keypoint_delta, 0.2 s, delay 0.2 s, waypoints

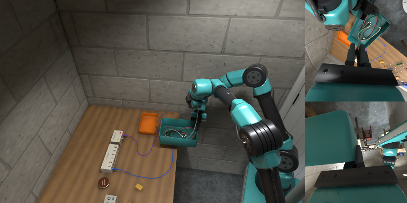R 267 1081 893, -10 77 -63, 99 0 -15, 3. L 203 846 873, -11 94 33, 16 34 -93, 11. Camera 2021, -2 68 73, 100 2 0

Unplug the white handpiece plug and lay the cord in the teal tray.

R501500500502501500493501502 L429547548505501495500511473
